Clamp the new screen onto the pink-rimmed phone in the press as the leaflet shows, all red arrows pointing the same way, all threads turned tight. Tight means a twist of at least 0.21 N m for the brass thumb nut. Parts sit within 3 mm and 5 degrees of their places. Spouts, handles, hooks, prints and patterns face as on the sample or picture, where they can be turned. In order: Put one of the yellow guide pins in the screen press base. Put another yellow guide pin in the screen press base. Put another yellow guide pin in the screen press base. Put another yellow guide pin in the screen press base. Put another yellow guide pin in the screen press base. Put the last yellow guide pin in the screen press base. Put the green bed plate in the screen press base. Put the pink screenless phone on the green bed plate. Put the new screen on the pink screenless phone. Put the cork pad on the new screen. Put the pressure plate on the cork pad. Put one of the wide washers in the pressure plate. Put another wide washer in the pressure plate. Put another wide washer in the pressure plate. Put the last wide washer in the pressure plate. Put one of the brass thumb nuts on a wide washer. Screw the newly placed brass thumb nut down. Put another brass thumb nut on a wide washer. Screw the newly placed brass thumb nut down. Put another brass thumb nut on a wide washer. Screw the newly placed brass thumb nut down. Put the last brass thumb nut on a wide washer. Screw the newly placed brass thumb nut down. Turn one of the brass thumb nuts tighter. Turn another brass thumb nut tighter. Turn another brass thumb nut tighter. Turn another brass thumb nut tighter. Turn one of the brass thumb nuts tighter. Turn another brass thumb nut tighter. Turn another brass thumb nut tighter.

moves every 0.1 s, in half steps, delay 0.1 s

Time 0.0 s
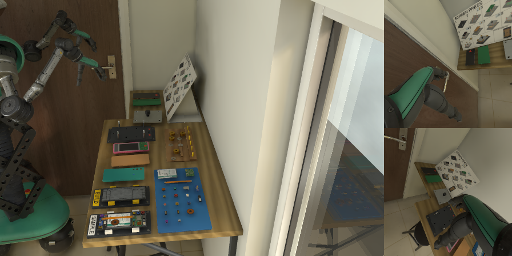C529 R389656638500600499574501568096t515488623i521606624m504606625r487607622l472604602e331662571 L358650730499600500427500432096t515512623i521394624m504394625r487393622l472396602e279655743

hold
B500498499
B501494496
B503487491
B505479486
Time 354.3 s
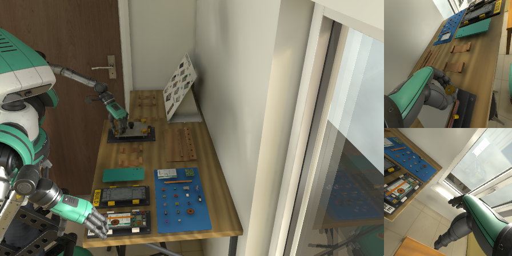C529 R434683430500600499599500513096t515488623i521606624m504606625r487607622l472604602e360701416 L418715624500600499419501558017t522470624i524437625m506439625r490460560l479460554e321640651

L500500500500514500500t492476491r500499498l500499498
L498500502500512500500
L498500502500508500500t490476490m500511495r500499498l500499499
L498500502500508500500
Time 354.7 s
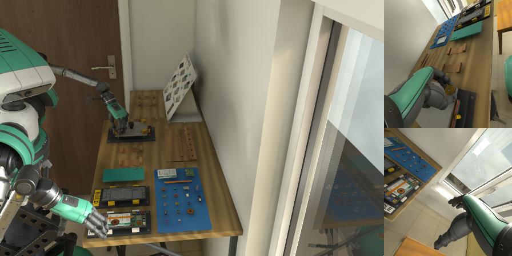C529 R434683430500600499599500513096t515488623i521606624m504606625r487607622l472604602e360701416 L418715624500600498425501566017t522470624i524437625m506439625r490459557l478459552e322642652

L498498502500508500500
L500498502500508500500t489476491r499498499
L500500500500508500500
L500498502502508500500t488476490
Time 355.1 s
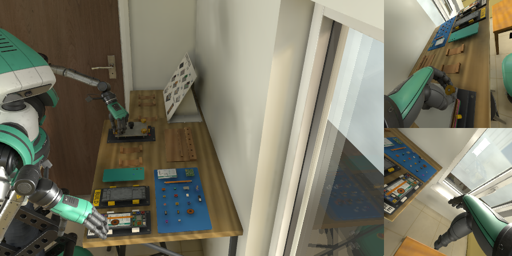C529 R434683430500600499599500513096t515488623i521606624m504606625r487607622l472604602e360701416 L418715624500600498428501569017t521470624i524437625m506439625r490457556l478459551e323643652

L500500502502508500500
L500500502500508498500
L500498502500508498500t488476490i498514495
L500498502500508500500
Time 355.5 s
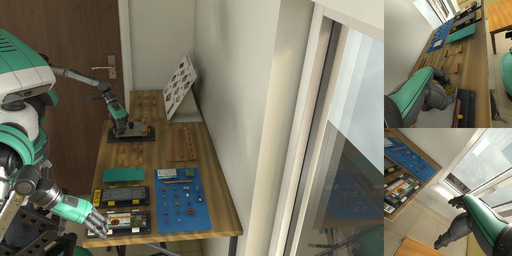C529 R433683430500600499599500513096t515488623i521606624m504606625r487607622l472604602e360701416 L418715623501600498431502573018t519470624i524437625m506438625r489457556l478458551e323644653

L500500502500512500500
L500500504500516500500
L502498504500514500500t488476490
L502500504500510500500
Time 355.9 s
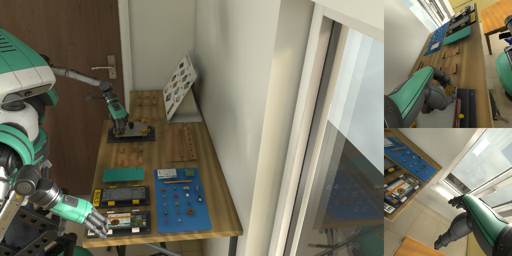C529 R433683430500600499599500513096t515488623i521606624m504606625r487607622l472604602e360701416 L418715623500600498437502578018t518470624i524437625m506438625r489457556l478458551e324645653

L502500504502508500500
L502500504502508500500
L502500504500508500500
L502500504500508500500
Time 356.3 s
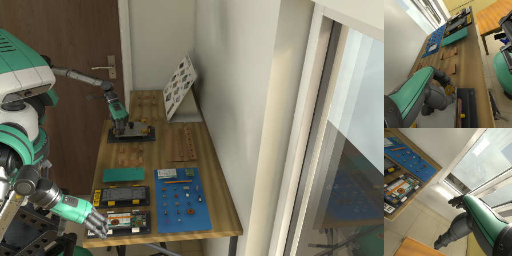C529 R433683430500600499599500513096t515488623i521606624m504606625r487607622l472604602e360701416 L418715623500600499441501581018t518470624i524437625m506438625r489457556l478458551e326646654

L502500504500508500500
L502500504502508500500
L502500504502508500500
L502500504500508500500
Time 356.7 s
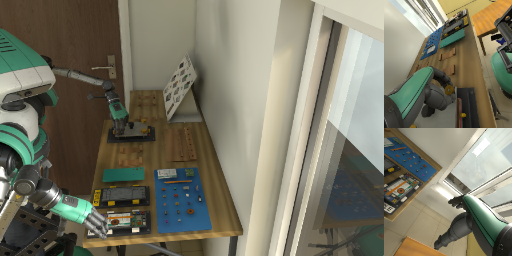C529 R433683430500600499599500513096t515488623i521606624m504606625r487607622l472604602e360701416 L418715623500600499445501584018t518470624i524437625m506438625r489457556l478458551e326646654

L502500504500508500500
L500500502500498500500
hold
hold
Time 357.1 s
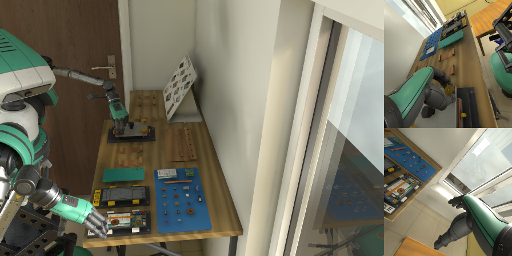C529 R433683430500600499599500513096t515488623i521606624m504606625r487607622l472604602e360701416 L418715623500600498446501584018t518470624i524437625m506438625r489457556l478458551e327647654

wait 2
Lt496483495i499510497m500510496
Lt497494498i500503499m500504499
Lt500501500i500499500m500499500
Lt499501500i499499500
Lt499502500i499498500m500498500
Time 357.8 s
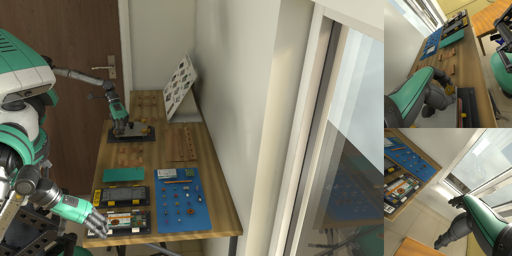C529 R433683430500600499599500513096t515488623i521606624m504606625r487607622l472604602e360701416 L418714624500600498446501584021t519472624i525435625m506436626r489457556l478458551e327647654

L500500500t499502500i500498500m500498500
Lt498506500i500495500m500493500r500501501l500501501
Lt498506500i500493499m500491499l500501504
Li500495500r500502506l500501503
Lt498502500m501497499r500501504l501501506
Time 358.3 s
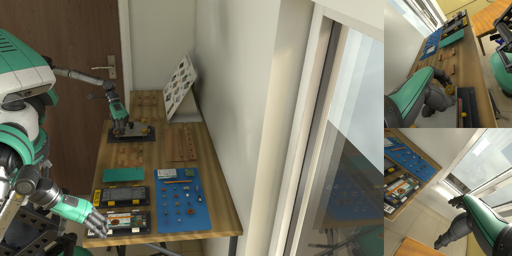C529 R433683430500600499599500513096t515488623i521606624m504606625r487607622l472604602e360701416 L418715624500600498446501584032t517477624i524430625m506430625r490458557l478459552e327647654

Lm501500500l501501504
Lr501502504l501500503
Lm500501501l500500502
Lt499500501r500501503
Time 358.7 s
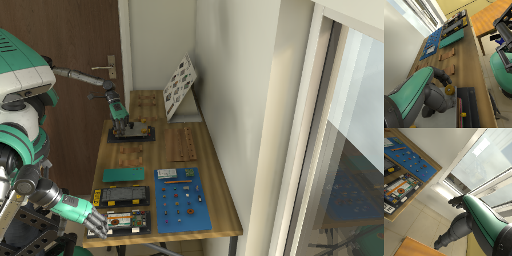C529 R433683430500600499599500513096t515488623i521606624m504606625r487607622l472604602e360701416 L418715624500600498446501584036t515479624i524428625m507427625r490459562l478460558e327647654

L500498500r500500502
L500486500500498500500r500499502l501501501
L500476500500494500500
L500474502500484500500
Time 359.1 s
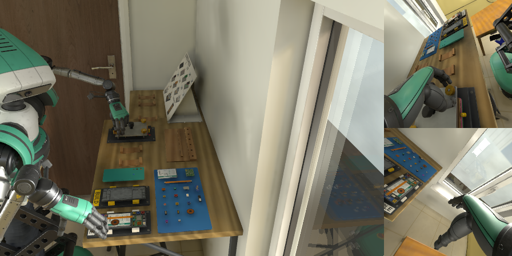C529 R433683430500600499599500513096t515488623i521606624m504606625r487607622l472604602e360701416 L418714624500600498446501584036t515479625i524428625m506428626r490460565l478461559e327646654

L498482504500474500500
L498486508500466500500
L498490510500462500500
L498492512500462500500
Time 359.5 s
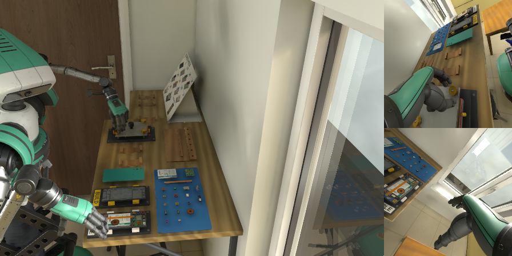C529 R433683430500600499599500513096t515488623i521606624m504606625r487607622l472604602e360701416 L418709625500600499432501574036t515479625i524428625m506428626r491460566l479461560e322643652

L497494516500462500500
L499494516500460498500
L499494516500460498500
L497496516500462500500
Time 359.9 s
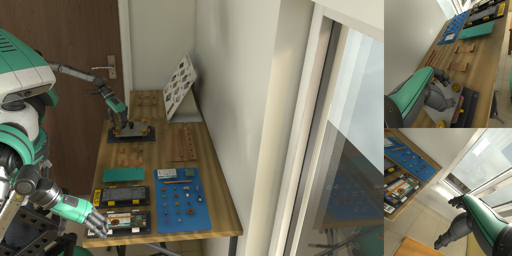C529 R433683430500600499599500513096t515488623i521606624m504606625r487607622l472604602e360701416 L418708628500600499414501551036t515479625i524428625m506428626r491460566l479461560e317637649

L497498516500462500500
L497498514500462500500
L497498514500462500500
L497498516500462500500e501468486
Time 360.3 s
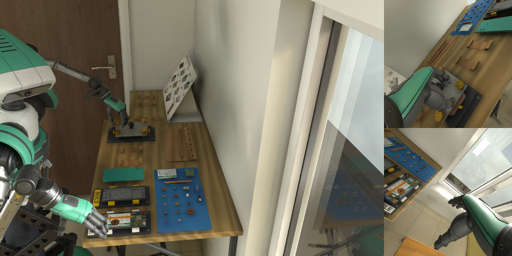C529 R433683430500600499599500513096t515488623i521606624m504606625r487607622l472604602e360701416 L417708631501600499403501525036t515479625i524428625m506428626r491460566l479461560e315630646

L497498516500462500500e503472486
L499498516500460500500e504474488
L497500514500460500500e504482492
L497498516500460500500
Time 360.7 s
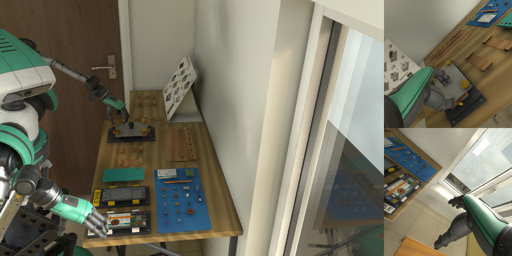C529 R433683430500600499599500513096t515488623i521606624m504606625r487607622l472604602e360702416 L417707634501600500400501498036t515479625i524428625m506428626r491460566l479461560e315624643

L497498516500462500500
L497500516500460500500
L499500516500460500500
L499500516498460500500
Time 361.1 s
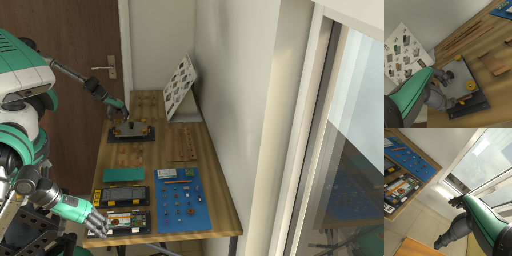C529 R433683430500600499599500513096t515488623i521606624m504606625r487607622l472604602e360701416 L416707638501600500405501470036t515479625i524428625m506428626r491460566l479461560e316624643

L497500518498462500500
L497502518500462502500
L497502516500460502500
L499502516500460500500
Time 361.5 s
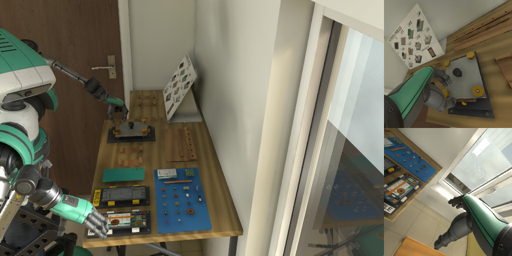C529 R433683430500600499599500513096t515488623i521606624m504606625r487607622l472604602e360701416 L416707642501600500417501444036t515479625i524428625m506428626r491460566l479461560e317627645

L499502516500462500500
L497502516502462500500
L497502516500462500500
L497504516500462502500
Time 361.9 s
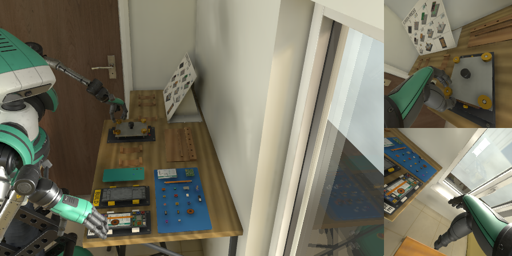C529 R433683430500600499599500513096t515488623i521606624m504606625r487607622l472604602e360701416 L416708645501600500436501423036t515479625i524428625m506428626r491460566l479461560e321630649

L499504516500462502500
L499506516500460500500
L499506514500462500500
L498510512500468500500
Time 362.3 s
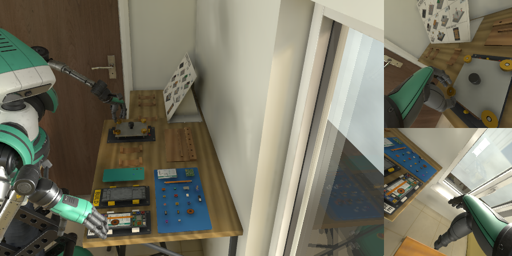C529 R433683430500600499599500513096t515488623i521606624m504606625r487607622l472604602e360701416 L415709648501600500460500408036t515479625i524428625m506428626r491460566l479461560e327636652

L498516508500474500500
L500522506500484500500
L500526502
L500518500
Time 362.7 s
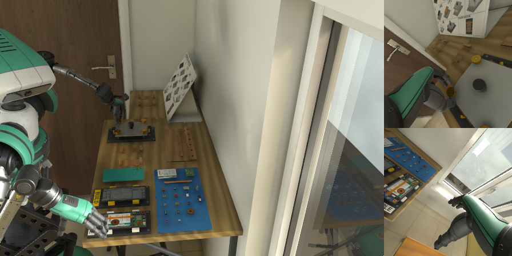C529 R433683430500600499599500513096t515488623i521606624m504606625r487607622l472604602e360701416 L415712650501600500479500402036t515479625i524428625m506428626r491460566l479461560e331642654

hold
hold
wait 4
L498498500t500494500i499505500m500506500
L496498498
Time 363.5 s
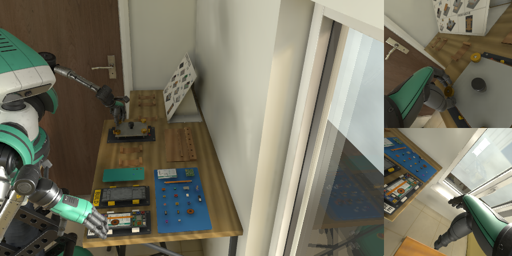C529 R433683430500600499599500513096t515488623i521606624m504606625r487607622l472604602e360701416 L415714650500600500479500402036t515479625i524428625m506428626r491460566l479461560e332643655

Lt500494500i500505500m500506500
Lt500494500i500505500m500506500
Lt500494500i500505500m500506500
Lt500499500i500505500m500501500
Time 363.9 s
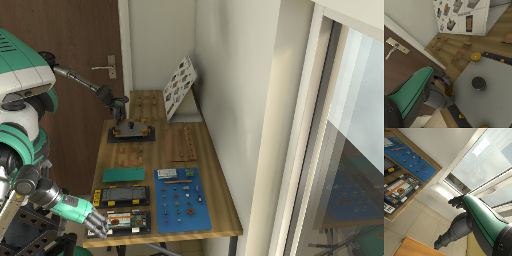C529 R433683430500600499599500513096t515488623i521606624m504606625r487607622l472604602e360701416 L415714650500600500479500402024t515473625i524434625m506434626r491460566l479461560e331642654

Lt501493498i500503499m500504498
L500500500500502500500t502482494i499507498m499509496r499500498l500499498
L500500500500512502500t503472490i498511496m499513494r500500497l501500497
L500498500500524500500t502478493i498509497m500510496l501500497
